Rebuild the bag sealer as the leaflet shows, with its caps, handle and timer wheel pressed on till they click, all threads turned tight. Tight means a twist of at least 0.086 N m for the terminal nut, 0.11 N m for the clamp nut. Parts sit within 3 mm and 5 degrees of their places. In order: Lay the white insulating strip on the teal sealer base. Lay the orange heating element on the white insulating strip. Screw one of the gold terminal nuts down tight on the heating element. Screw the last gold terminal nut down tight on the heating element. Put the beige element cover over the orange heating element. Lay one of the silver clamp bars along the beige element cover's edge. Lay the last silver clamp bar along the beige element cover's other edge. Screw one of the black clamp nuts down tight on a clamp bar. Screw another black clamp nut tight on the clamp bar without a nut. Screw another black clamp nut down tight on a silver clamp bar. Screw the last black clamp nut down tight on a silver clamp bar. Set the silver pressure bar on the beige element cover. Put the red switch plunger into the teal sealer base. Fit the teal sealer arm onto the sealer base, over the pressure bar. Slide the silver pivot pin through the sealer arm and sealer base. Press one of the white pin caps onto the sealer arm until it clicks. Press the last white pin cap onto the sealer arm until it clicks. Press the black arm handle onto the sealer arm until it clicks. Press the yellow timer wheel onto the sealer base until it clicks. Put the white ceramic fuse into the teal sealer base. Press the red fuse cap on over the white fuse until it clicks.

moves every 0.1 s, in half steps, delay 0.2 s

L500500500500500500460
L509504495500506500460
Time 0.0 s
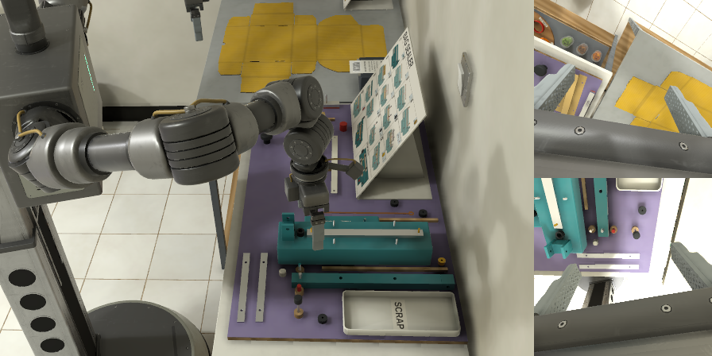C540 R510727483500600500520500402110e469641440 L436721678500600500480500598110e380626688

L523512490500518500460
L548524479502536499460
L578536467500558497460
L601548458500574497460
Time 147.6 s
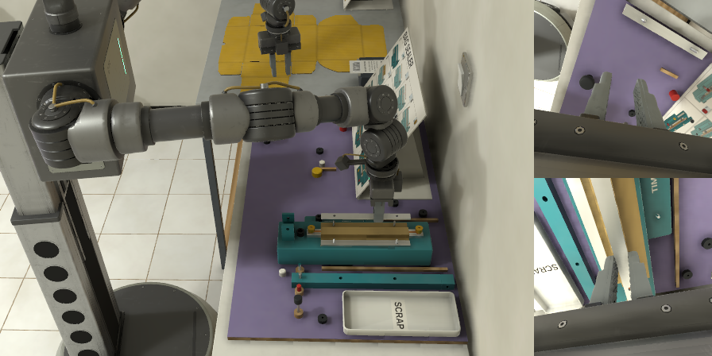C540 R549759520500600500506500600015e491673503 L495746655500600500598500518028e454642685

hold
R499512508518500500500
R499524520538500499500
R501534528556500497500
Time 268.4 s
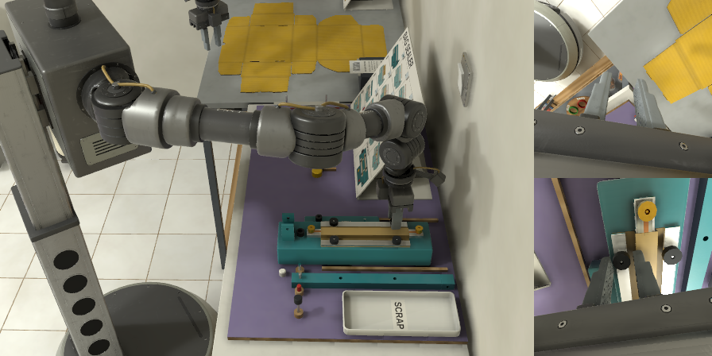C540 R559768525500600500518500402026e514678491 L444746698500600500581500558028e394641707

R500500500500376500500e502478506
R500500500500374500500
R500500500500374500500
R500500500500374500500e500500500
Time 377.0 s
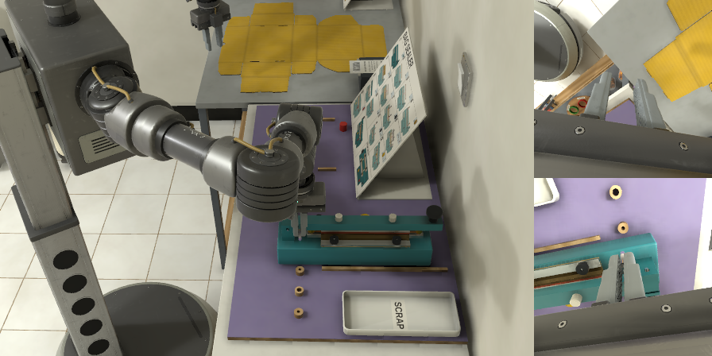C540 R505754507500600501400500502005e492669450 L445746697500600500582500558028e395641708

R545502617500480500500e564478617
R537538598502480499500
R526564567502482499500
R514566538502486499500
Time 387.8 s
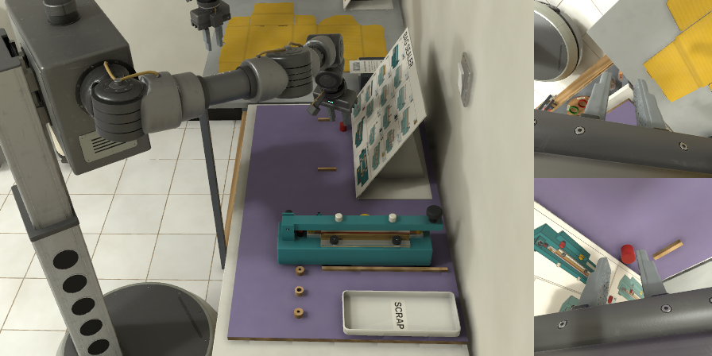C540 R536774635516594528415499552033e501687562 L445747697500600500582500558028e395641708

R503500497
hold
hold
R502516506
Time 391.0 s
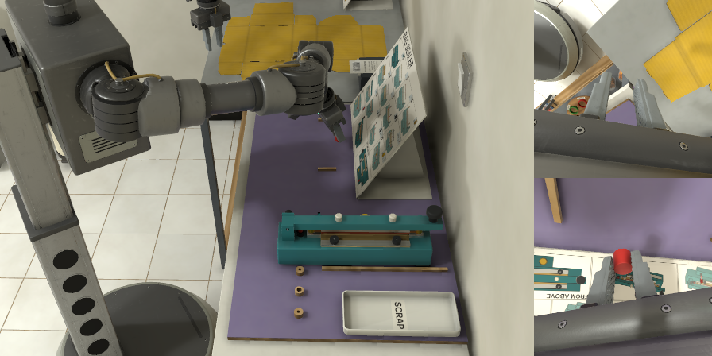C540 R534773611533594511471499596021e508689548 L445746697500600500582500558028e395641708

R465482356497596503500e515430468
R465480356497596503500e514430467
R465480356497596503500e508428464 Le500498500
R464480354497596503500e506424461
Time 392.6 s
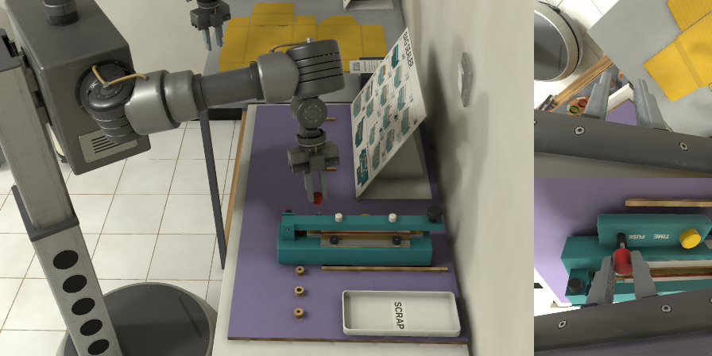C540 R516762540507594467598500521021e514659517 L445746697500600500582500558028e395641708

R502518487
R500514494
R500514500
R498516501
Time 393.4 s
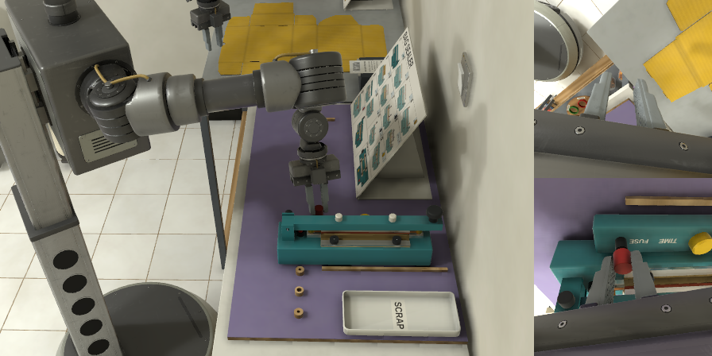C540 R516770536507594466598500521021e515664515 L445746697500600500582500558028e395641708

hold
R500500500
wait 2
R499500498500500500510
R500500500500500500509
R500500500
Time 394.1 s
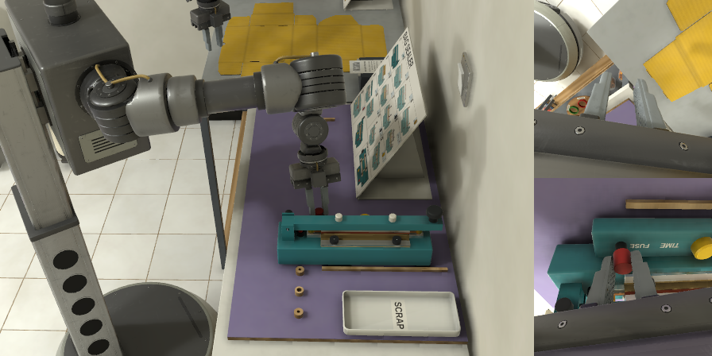C540 R516772536507594466598500521021e515666516 L445746697500600500582500558028e395641708

hold
R500500500506500500500
R500500500515500503500
R498500501531500508500
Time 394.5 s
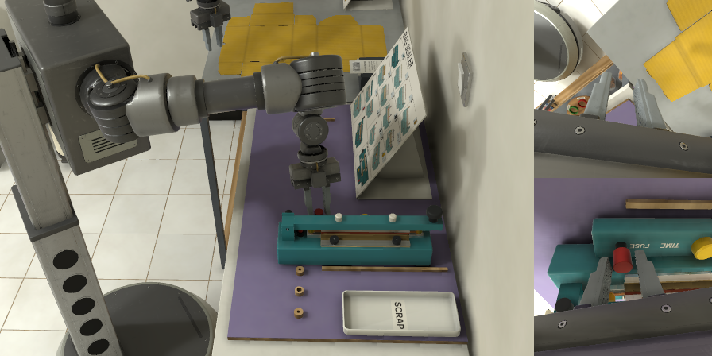C540 R516772536507594466598500521030e515666516 L445746697500600500582500558028e395641708

R497500500545500512500e488520357
R500500500546500510500e479534357
R500504497532500507500
R500504500517500504500e488518450
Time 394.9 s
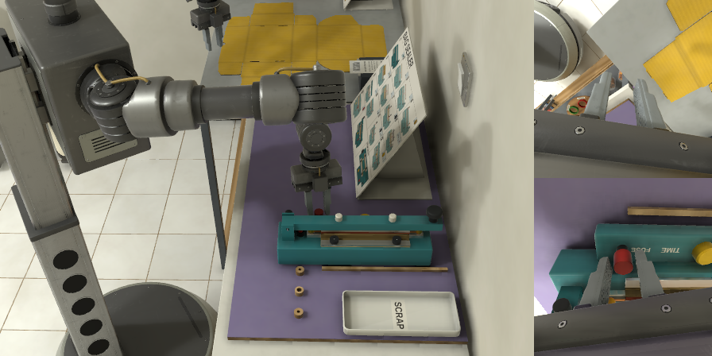C540 R516772537503599485598501521030e514667499 L445747697500600500582500558028e395641708

R498502504506500500500
R501500504502500499470
hold
R500500497
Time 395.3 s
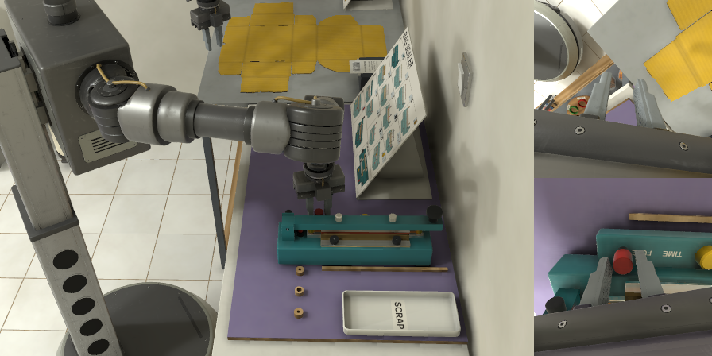C540 R516772537500600500598500521030e512671485 L445746697500600500582500558028e395641708

hold
hold
hold
R502502499
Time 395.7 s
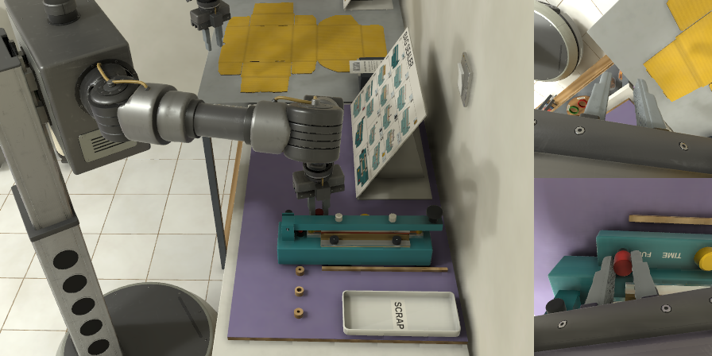C540 R516772537500600500598500521021e512671485 L445746697500600500582500558028e395641708

R502506499
R500510497
R500516497
R500518497
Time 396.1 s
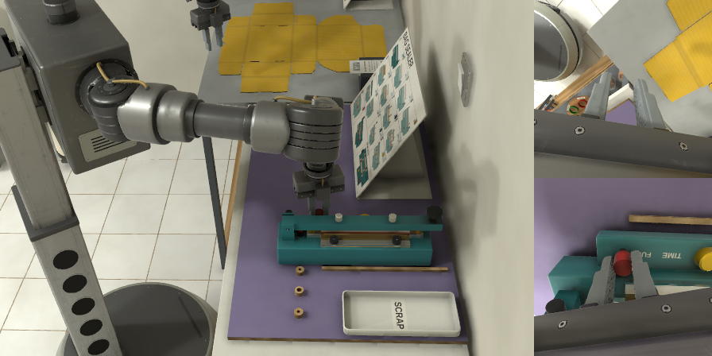C540 R516772537500600500598500521021e512671485 L445746697500600500582500558028e395641708

R500520497
hold
hold
hold
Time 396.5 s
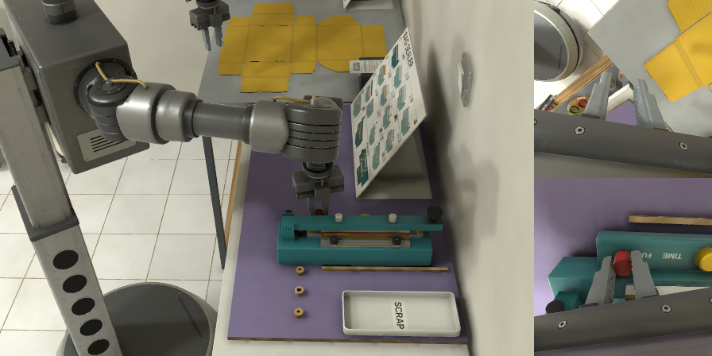C540 R516773537501600500598499521021e512672485 L444746697500600500582500558028e395641708

R500514497
R500508497
R500502497
R500498497
R500496497
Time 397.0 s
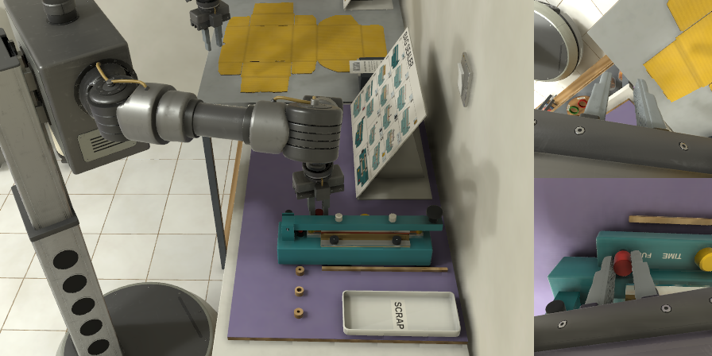C540 R516773537501600500598499521021e512672485 L445747697500600500582500558028e395641708

hold
hold
R500496497500500500510
hold
hold
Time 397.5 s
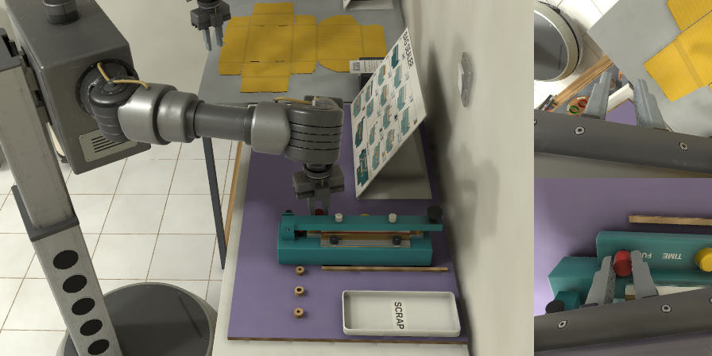C540 R516773537500600500598500521021e512672485 L445746697500600500582500558028e395641708

hold
R500492500
R501476502
R502452496
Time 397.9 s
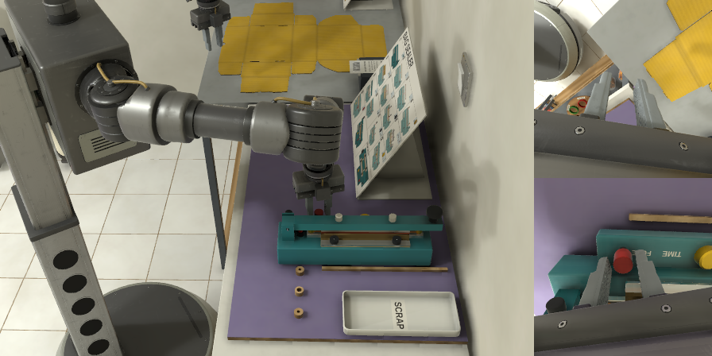C540 R516772537500600500598500521031e511671485 L445746697500600500582500558028e395641708

R504428489
R517416467500500500529
R534420436
R547428414
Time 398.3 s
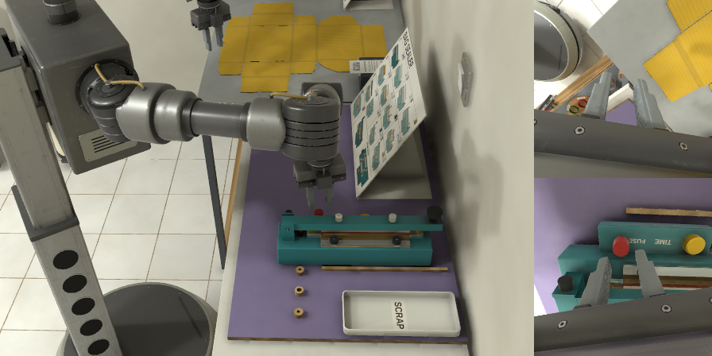C540 R517761535500600500598499521031e510666482 L445746697500600500582500558028e395641708

R551434409e460472429
R543446421e467476449
R529462445e477482467
R516478470e490488488
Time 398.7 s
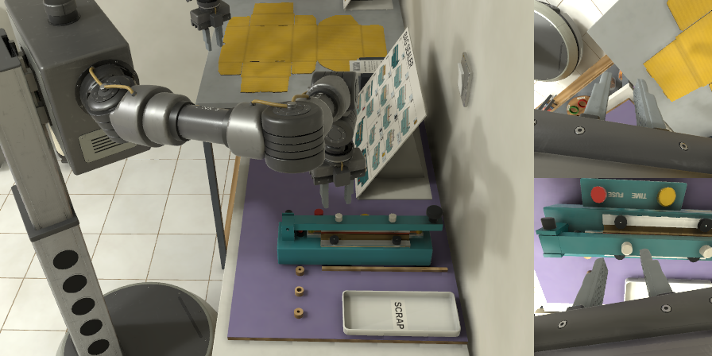C540 R526746518500600501598500521048e503659467 L445746697500600500582500558028e395641708

Re497490500
R503500497
hold
hold
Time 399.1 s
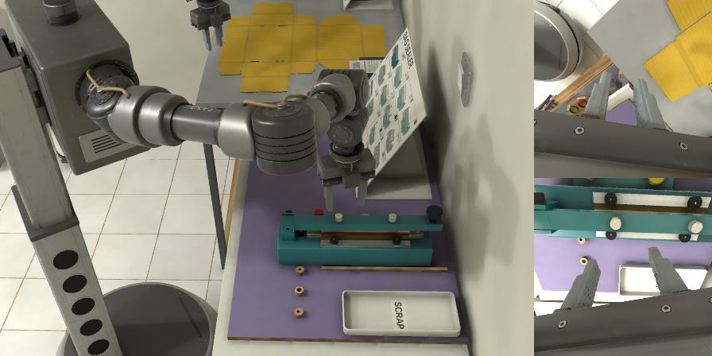C540 R529742513500600500598500521060e500656463 L445746697500600500582500558028e395641708

hold
hold
hold
hold
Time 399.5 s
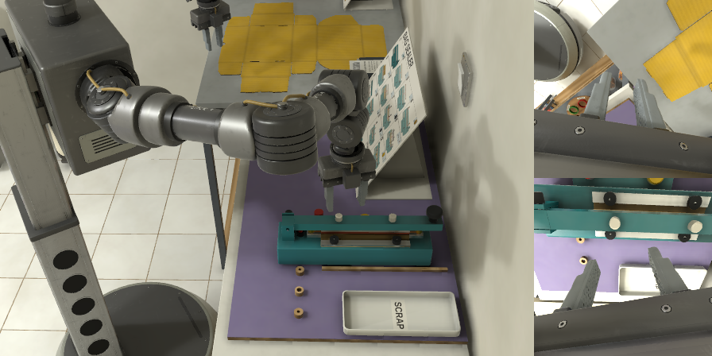C540 R530742513500600500598500521060e500656463 L445746697500600500582500558028e395641708

hold
hold
hold
hold
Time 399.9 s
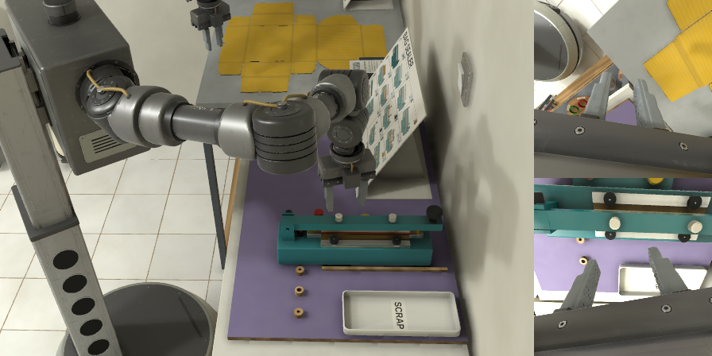C540 R530742513500600500598500521060e500656463 L445746697500600500582500558028e395641708

hold
hold
hold
hold
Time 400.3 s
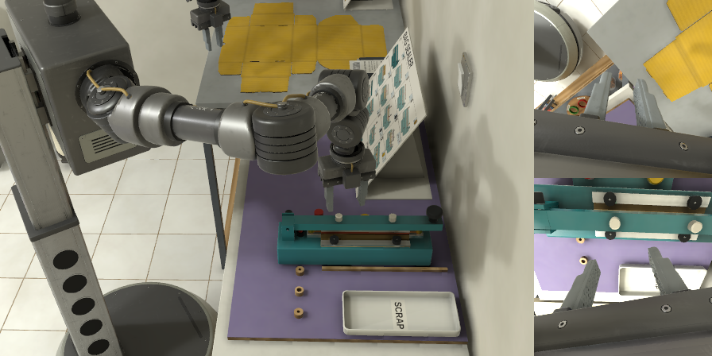C540 R530742513500600500598500521060e500656463 L445746697500600500582500558028e395641708

done
